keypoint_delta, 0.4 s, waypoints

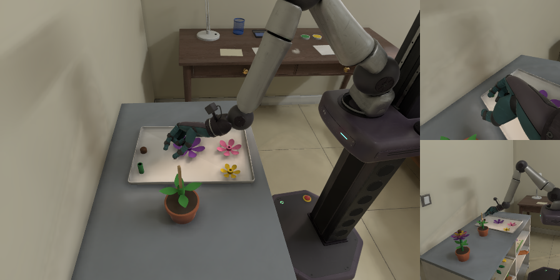R -106 585 587, -60 60 -53, -66 0 75, 18, tips 15 23 125, 15 70 126, 6 43 74, -10 40 66, -21 39 60. Base. Camera 1533, 2 68 74, 100 -2 0

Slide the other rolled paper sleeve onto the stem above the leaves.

R409597570492492499498492493t500500500i500500500m500500500r500501499l501500499 B500500500
